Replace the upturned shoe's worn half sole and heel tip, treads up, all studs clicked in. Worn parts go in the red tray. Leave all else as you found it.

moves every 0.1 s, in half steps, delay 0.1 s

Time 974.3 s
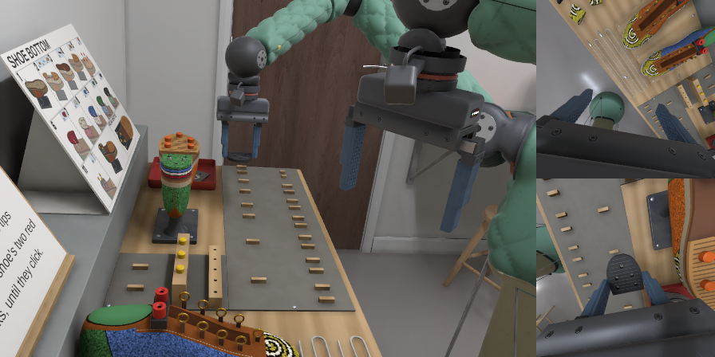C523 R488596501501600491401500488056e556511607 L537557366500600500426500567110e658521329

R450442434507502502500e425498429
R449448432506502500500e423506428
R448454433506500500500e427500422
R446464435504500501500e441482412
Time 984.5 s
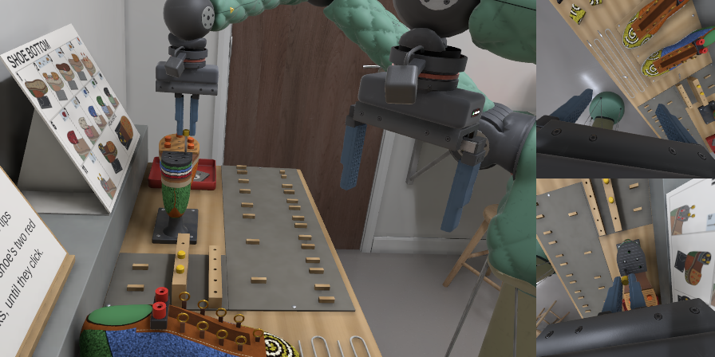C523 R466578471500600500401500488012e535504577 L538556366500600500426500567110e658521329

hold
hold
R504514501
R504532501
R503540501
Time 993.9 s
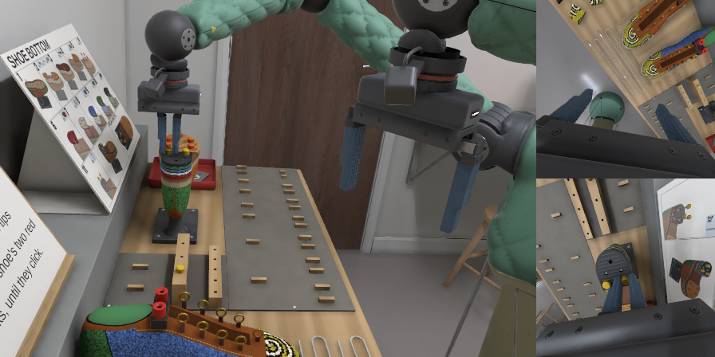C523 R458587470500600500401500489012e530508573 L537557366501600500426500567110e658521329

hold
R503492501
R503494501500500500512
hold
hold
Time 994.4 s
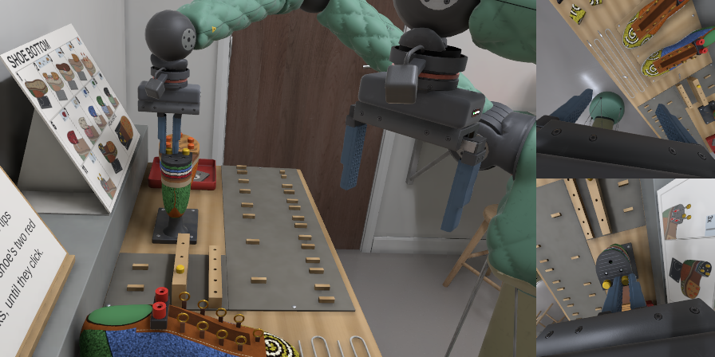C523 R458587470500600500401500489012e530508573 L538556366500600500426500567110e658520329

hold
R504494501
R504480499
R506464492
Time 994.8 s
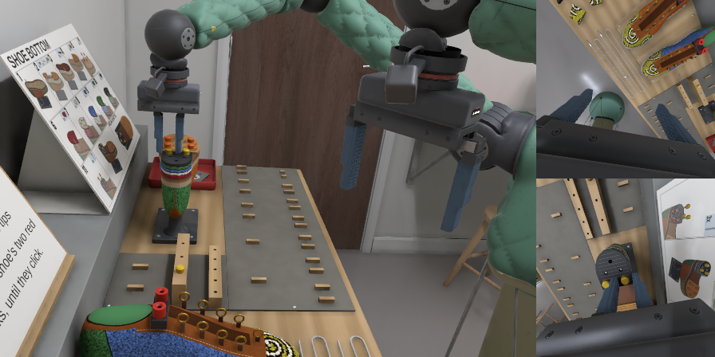C523 R458587470500600500401500489024e530507573 L538556366500600500426500567110e658521329

R515462466
R524474436
R530496409
R532514396
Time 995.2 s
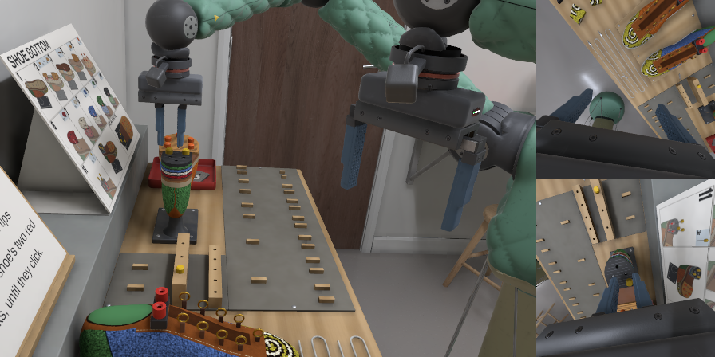C523 R460581461500600500401500489024e530501563 L538556366500600500426500567110e658521328

R534532395
R535542397
R534552401
R530560407
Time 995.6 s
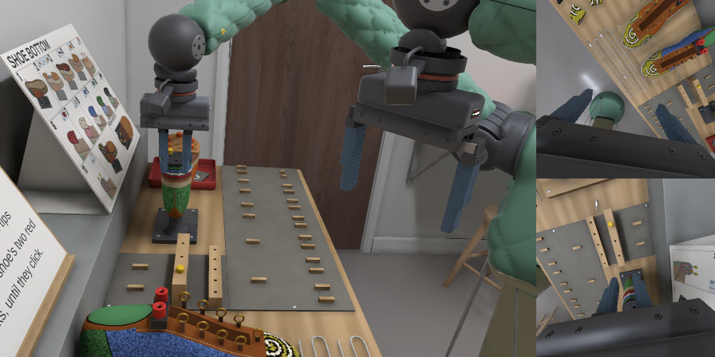C523 R467589440500600501401500489024e526498545 L537557366500600500426500568110e658520329

R528574416e461526403
R524584430e450556428
R518592450e451564442
R511596469e460554445
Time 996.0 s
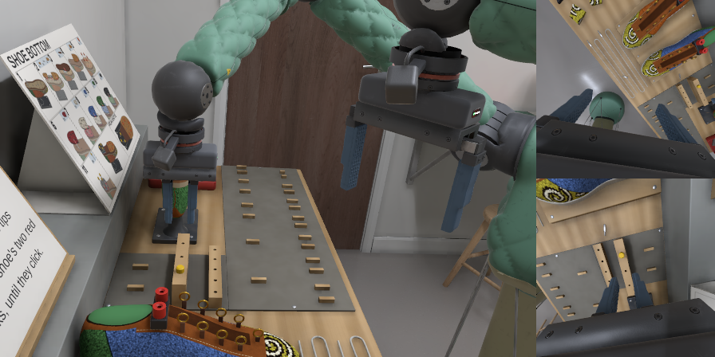C523 R472605423500600501401500489024e518505531 L538557365500600500426500567110e658520329

R508574485e471538455
R507550496
R504520501
hold
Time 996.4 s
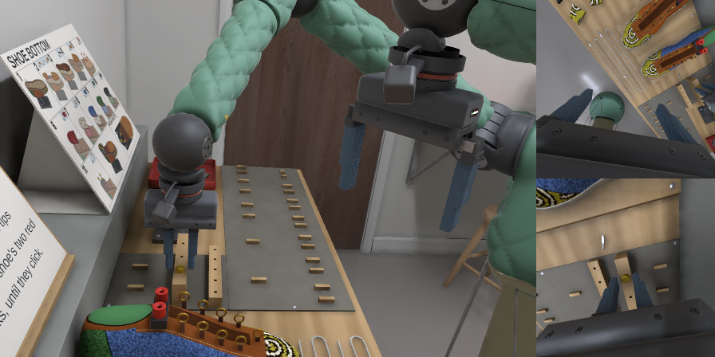C523 R473620420500600500401500489024e515509527 L538556366500600500426500567110e658520329

hold
R500498500
hold
hold
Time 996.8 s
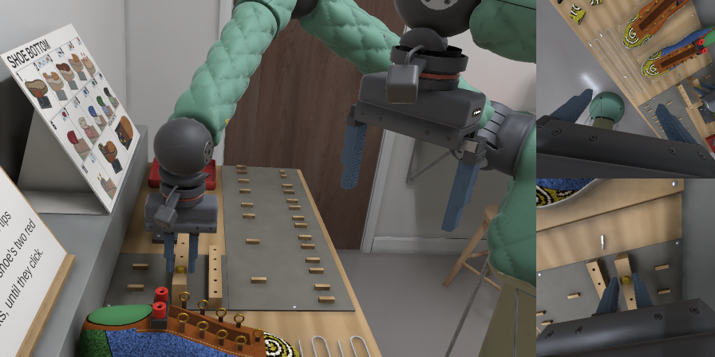C523 R473620420500600500401500489024e515509527 L538556366500600500426500567110e658520329

R503496501501500502475
R503496501
hold
hold
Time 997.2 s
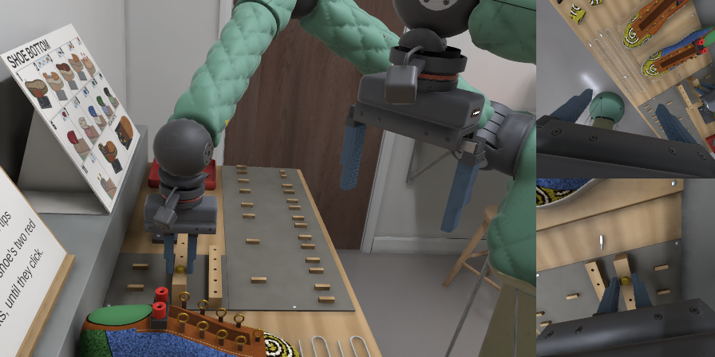C523 R472620420500600500401500489013e515509527 L538556366500600500426500567110e658520329

R502494499
R502478499
R504458501
R503436501
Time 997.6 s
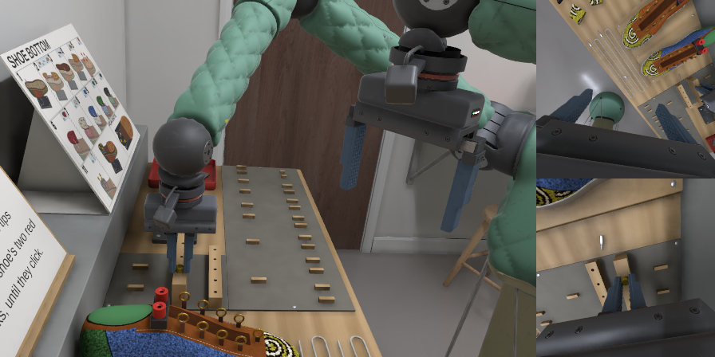C523 R472618420500600500401500489012e516507527 L537557366500600500426500567110e658520329

R503424503
R500420513
R498422526
R492420547
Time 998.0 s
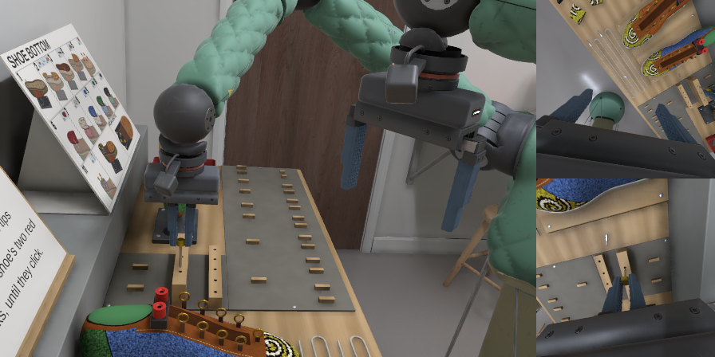C523 R472604421500600500401500489012e520503533 L538556366500600500426500567110e658520329

R488416562
R487414573
R486414578e513506561
R485420580
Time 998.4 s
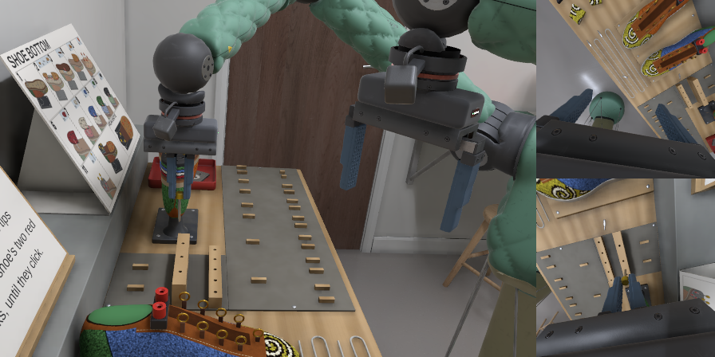C523 R469587434500600500401500489012e524501549 L538556366500600500426500567110e658520329

R483424585
R483430587
R484440584
R487466573
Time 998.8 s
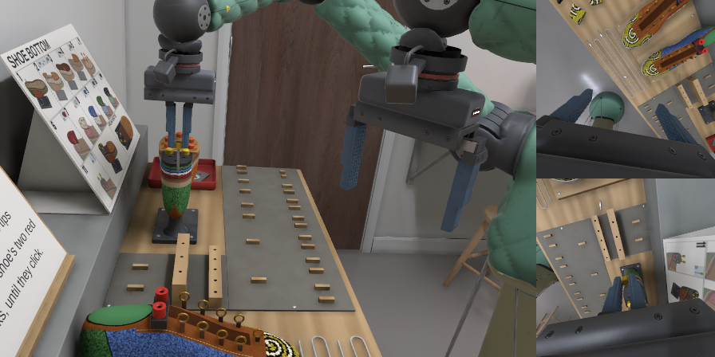C523 R465572452500600500401499489012e529503564 L538556366500600500426500567110e658521329

R491492557
R495516531
R499524511
R503518501
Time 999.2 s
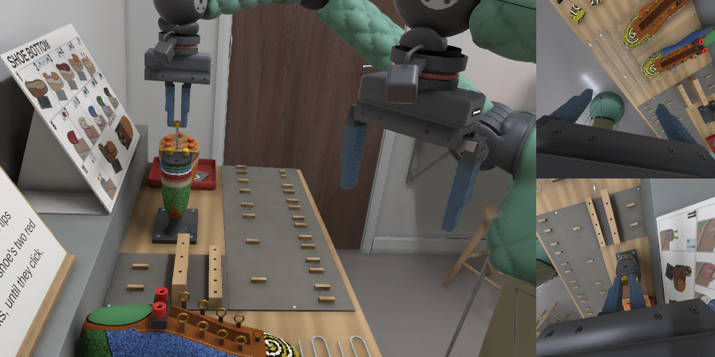C523 R463572462500600500401500489012e530507570 L538556366500600500426500567110e658521329

R504506501
hold
hold
hold
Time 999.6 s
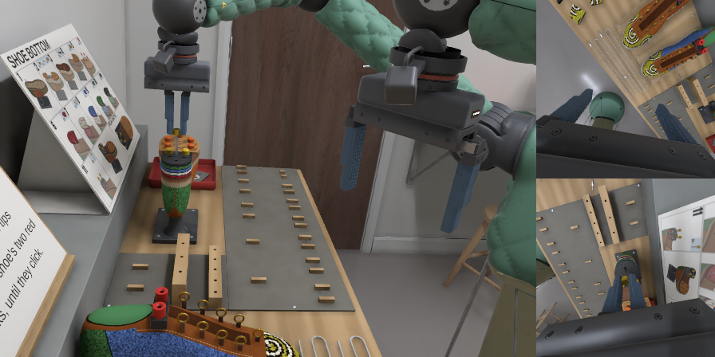C523 R463574462500600500401500489012e529507571 L538556366500600500426500567110e658521329

hold
R502498499
R504502499
R504506499
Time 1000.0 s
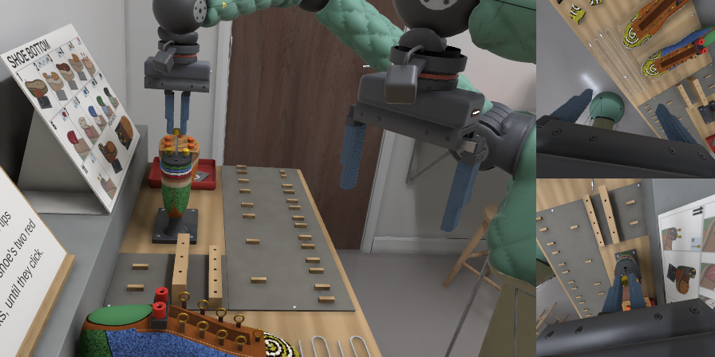C523 R463575462500600500401500489012e529507570 L538556366500600500426500567110e658521329

R503508501
R503508501
R504508501
R504506501
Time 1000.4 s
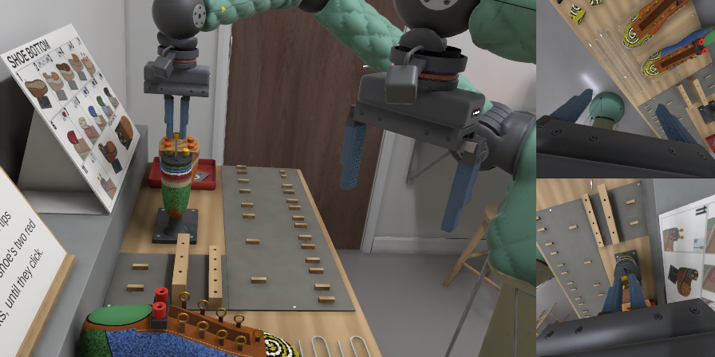C523 R463577462500600500401500489012e529508570 L538556366500600500426500567110e658521329

hold
hold
hold
R504512501
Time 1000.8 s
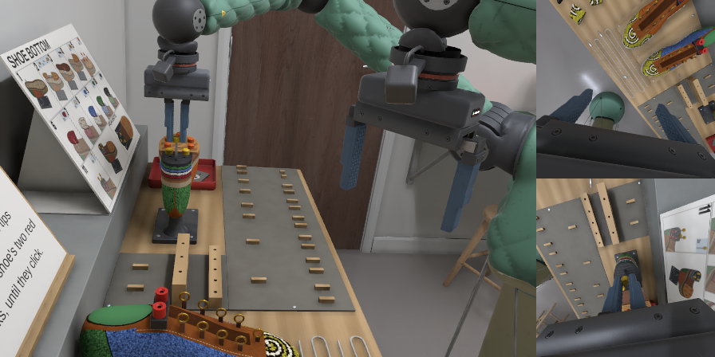C523 R463578462500600500401500489012e529508570 L538556366500600500426500567110e658521329

R504532501
R503542501
R503538501
R504528501
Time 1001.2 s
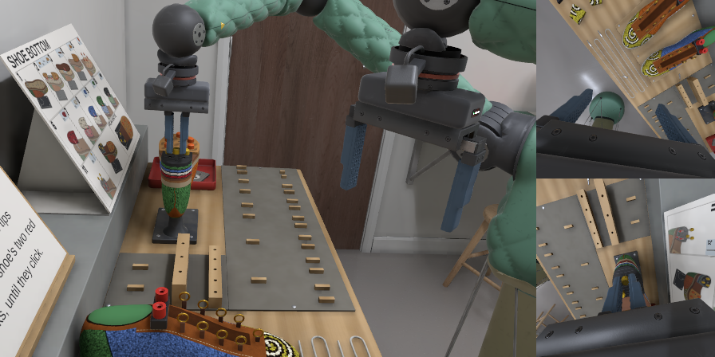C523 R463586462500600500401500489012e527511570 L537557366500600500426500567110e658521329

R504520501
R503512501
R503512501499500498500
R503502501
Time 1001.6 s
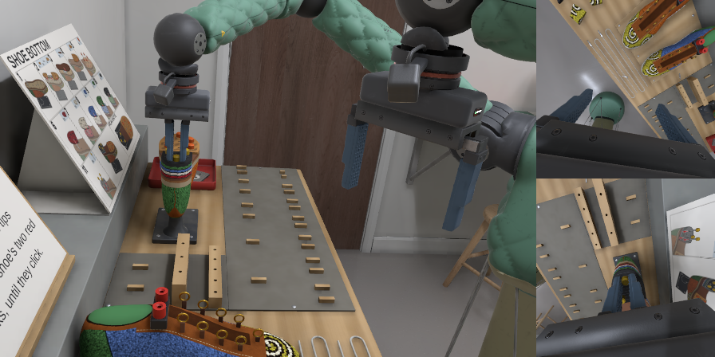C523 R463587462499600500401499489012e527511570 L538556366500600500426500567110e658521329

R503492501
R503490501
hold
hold
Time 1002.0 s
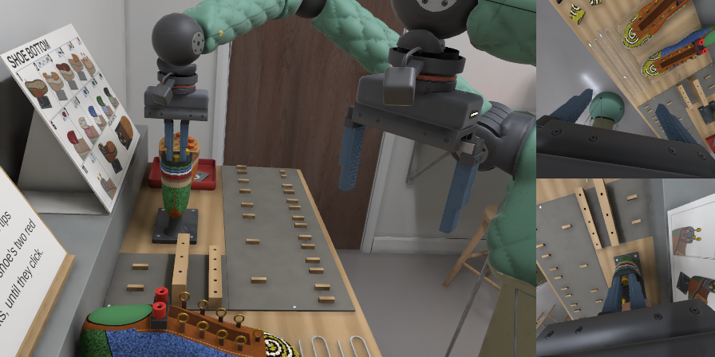C523 R463587462500600500401500489012e527511571 L537557366500600500426500567110e658521329

R503492501
R503494501500500500512
R503496501
hold
hold
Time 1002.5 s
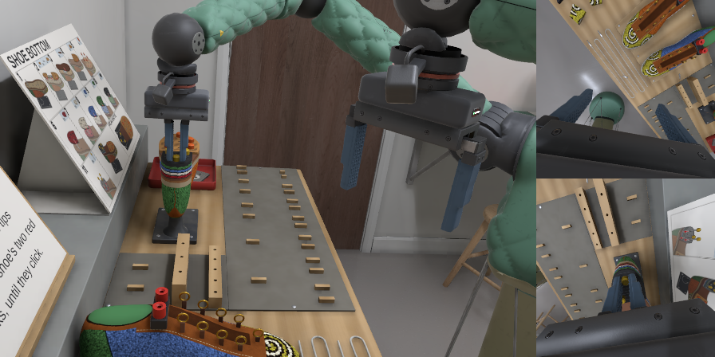C523 R463587462500600500401500489024e527511571 L538556366500600500426500567110e658521329

R504492501
R504478501
R511460501
R535446499
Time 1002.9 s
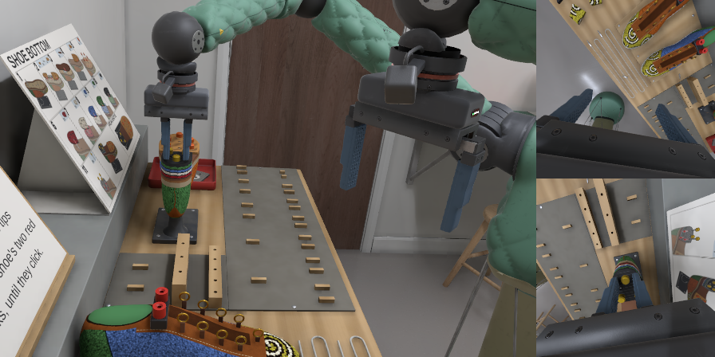C523 R463585462500600500401500489024e528510571 L537557366500600500426500567110e658521329

R566438496501500502540
R589436495501500502540e518480511
R601436494500500500540
R601444494499500498540
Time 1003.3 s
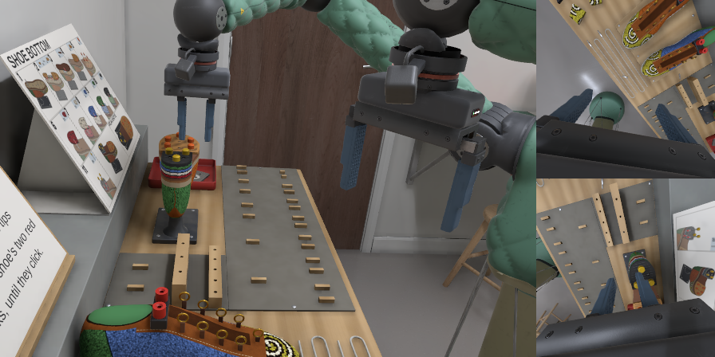C523 R476573461499600500401499489056e533506576 L538556366500600500426500567110e658520328

R596450493499500498540
R576462495500500500525
R553474496
R527488500
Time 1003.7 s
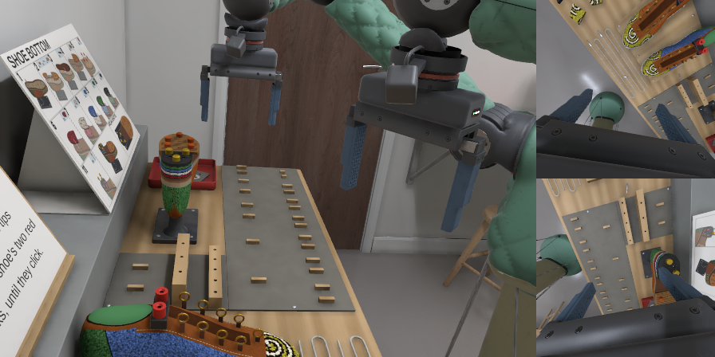C523 R493565460499600500401499489110e538502579 L538556366500600500426500567110e658521329

R511494501501500497500
hold
hold
hold
